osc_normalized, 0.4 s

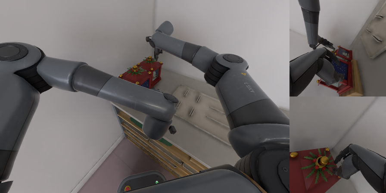R 808 -230 200, 4 1 -100, 98 -21 3, 5, tips 16 32 124, 25 61 125, 6 45 65, -13 41 58. L 451 -109 144, 62 18 -76, -72 53 -46, 17, tips 17 -23 124, 25 -69 125, 6 -44 75, -13 -40 67. Base. Camera 129 -15 521, 68 -13 -72, -18 -98 0

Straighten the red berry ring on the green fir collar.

[-0.002, 0.029, 0.219, 0.000, 0.000, 0.029, 0.49, -0.001, -0.094, 0.000, 0.009, 0.095, 0.000, 0.000, -0.001, 0.040, 0.000, -0.009, 0.038, 0.000, 0.000, 0.000, 0.000, 0.000, 0.000, 0.65, 0.000, 0.000, 0.000, 0.000, 0.000, 0.000, 0.000, 0.000, 0.000, 0.000, 0.000, 0.000, 0.000, 0.000, 0.000]
